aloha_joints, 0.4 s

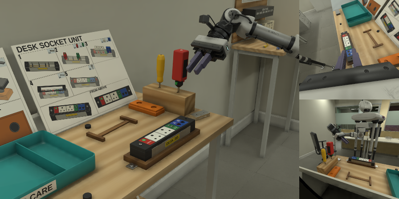R joints 57 87 -71 104 -44 77 -55, 681 111 1003, -19 79 -58, 97 24 1, 19. Torso joints 542. Base. Camera -115 748 1281, 80 -48 -35, -51 -86 1
[1.000, 1.511, -1.239, 1.809, -0.764, 1.348, -0.967, 0.17, 0.542, 0.000, 0.000, 0.000]

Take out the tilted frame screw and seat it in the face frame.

[1.048, 1.340, -1.419, 1.853, -0.931, 1.284, -1.085, 0.17, 0.542, 0.000, 0.000, 0.000]
